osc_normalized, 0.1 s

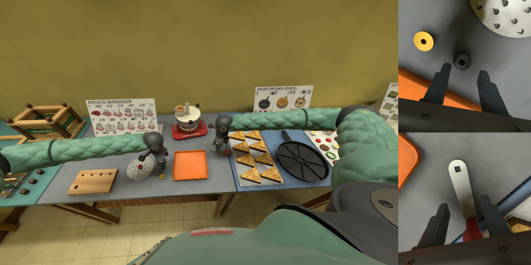R 585 -261 59, 0 0 -100, 71 -71 0, 45. L 567 90 44, 0 0 -100, 99 15 0, 38. Base. Head -14 47. Camera 140 -20 739, 65 -16 -74, -24 -97 0

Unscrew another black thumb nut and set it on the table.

[0.000, 0.000, 0.000, 0.000, 0.000, 0.000, 0.19, 0.069, -0.066, 0.105, 0.008, -0.002, -0.117, 0.30, 0.000, 0.000, 0.000, 0.000, 0.000]
